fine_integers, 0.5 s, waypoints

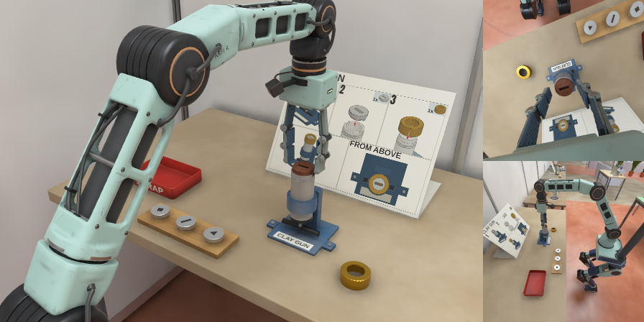R 594 89 201, -1 0 -100, -15 99 0, 61. Base. Camera -74 -488 672, 58 66 -48, 75 -66 -2
59447,8875,20075,2354,-31232,38,6114,0,0,0

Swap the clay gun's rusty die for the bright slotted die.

59452,8881,19402,2356,-31244,38,2113,-10,-15,0
